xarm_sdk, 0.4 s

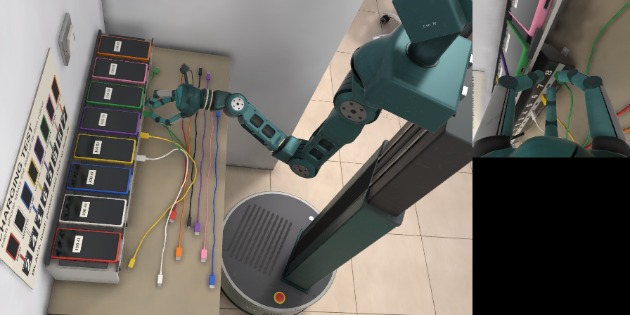R 577 62 91, 77 33 -54, -51 -19 -84, 27, tips 0 -23 153, 19 11 152, -18 11 152. Base. Camera 205 733 1228, 7 -49 -87, -89 -41 17
arm.set_servo_cartesian([577.4, 62.2, 90.8, -122.9, 1.5, -67.8])
arm.set_gripper_position(155)
arm.move_thumb(0.0, -22.7, 153.1)
arm.move_index(18.7, 10.8, 152.2)
arm.move_middle(-18.2, 10.5, 152.1)
base.move(0.0, 0.0, 0.0)

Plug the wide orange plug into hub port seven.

arm.set_servo_cartesian([551.9, 79.6, 92.6, -122.7, 2.2, -62.3])
arm.set_gripper_position(72)
arm.move_thumb(0.0, -16.2, 152.7)
arm.move_index(9.7, 5.8, 152.2)
arm.move_middle(-10.2, 5.5, 152.1)
base.move(-0.1, 0.0, 0.0)
